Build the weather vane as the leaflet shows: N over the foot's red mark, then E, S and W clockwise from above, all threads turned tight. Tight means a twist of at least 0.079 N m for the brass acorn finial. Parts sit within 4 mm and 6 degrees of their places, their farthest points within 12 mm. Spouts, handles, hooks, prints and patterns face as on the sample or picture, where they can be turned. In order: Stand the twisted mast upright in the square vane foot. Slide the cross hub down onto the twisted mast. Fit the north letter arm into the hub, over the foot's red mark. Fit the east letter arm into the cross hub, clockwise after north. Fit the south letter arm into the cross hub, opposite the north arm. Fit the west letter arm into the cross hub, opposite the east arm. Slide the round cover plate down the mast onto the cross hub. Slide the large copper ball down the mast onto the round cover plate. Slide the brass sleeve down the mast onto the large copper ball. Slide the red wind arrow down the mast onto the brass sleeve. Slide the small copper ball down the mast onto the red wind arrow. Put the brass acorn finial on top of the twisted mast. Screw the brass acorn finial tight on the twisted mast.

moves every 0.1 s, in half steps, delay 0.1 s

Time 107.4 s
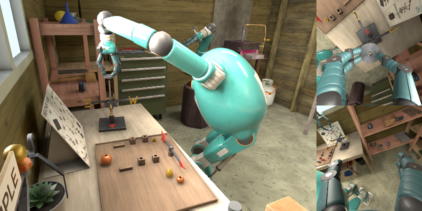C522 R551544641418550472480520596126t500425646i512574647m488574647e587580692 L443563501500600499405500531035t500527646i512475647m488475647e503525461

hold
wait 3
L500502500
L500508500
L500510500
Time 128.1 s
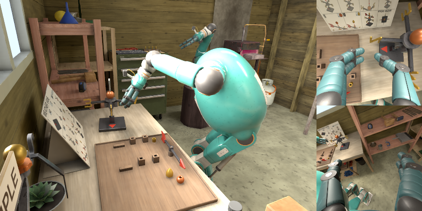C522 R551544641418550472480520596126t500425646i512574647m488574647e587580692 L468593469448585492481498598019t500518644i512483646m488481646e548551418

L579554449506502461500i500497501
L583556467505500457500m500497501e545506491
L580556481505500457500e530492497
L576556492505500457500
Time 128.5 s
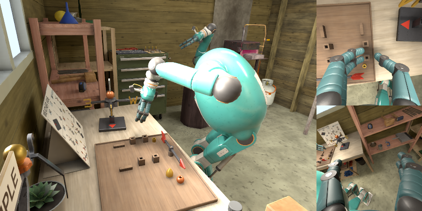C522 R551544641418550472480520596126t500425646i512574647m488574647e587580692 L486605461476597497482499598024t500521646i512480647m488480646e559554416

L562552499504502461500
L547548503505502469500
L526542503502500480500
L510534501501500490500
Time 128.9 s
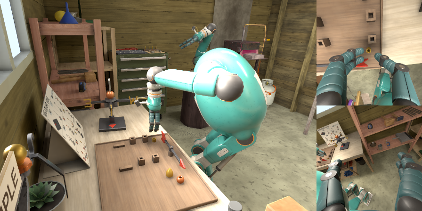C522 R551544641418550472480520596126t500425646i512574647m488574647e587580692 L498616461499600500482500598024t500521646i512480647m488480646e558552416

L502518500
L502506500
hold
hold
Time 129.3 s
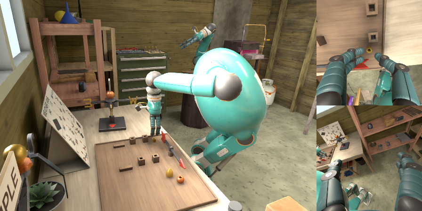C522 R551544641418550472480520596126t500425646i512574647m488574647e587580692 L498618461500600500482500598024t500521646i512480647m488480646e558553416

L498506500
L498514502
L498522502
L500530502
